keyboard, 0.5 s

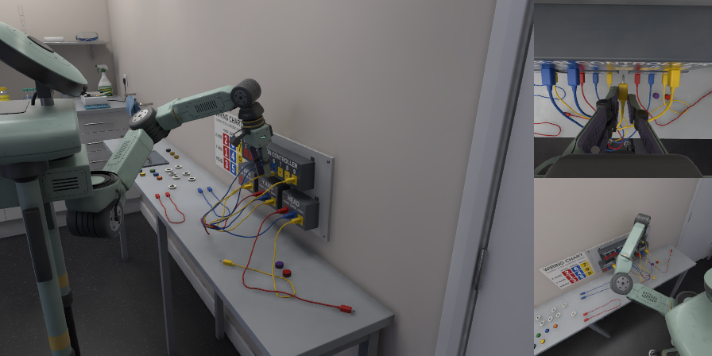R -2 423 1246, 23 97 13, 50 0 -87, 14. Base. Camera 678, 0 34 94, 100 -1 0

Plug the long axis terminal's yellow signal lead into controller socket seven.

> d11 w6 x14
